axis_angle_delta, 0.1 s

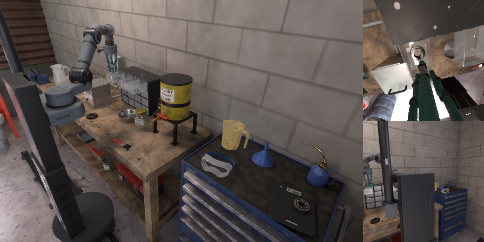R 565 313 321, -1 -1 -100, 51 -86 0, 35. Base. Camera -245 -1200 841, 63 58 -51, 69 -72 4

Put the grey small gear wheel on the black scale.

position: 1.0 1.5 0.0; rotation: 0.47 -0.88 0.06 0.8
base: 0.0 0.0 0.0
